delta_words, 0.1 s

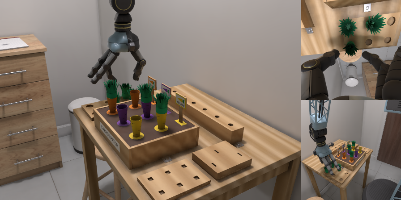R -98 368 1020, 0 100 0, -94 0 -35, 63, tips 0 -44 176, 30 123 159, 0 42 178, -30 124 157. Camera 472, 0 42 91, 100 0 0

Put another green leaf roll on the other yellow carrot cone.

R down 5 close 1t500500500i500502498m500500500r500501499
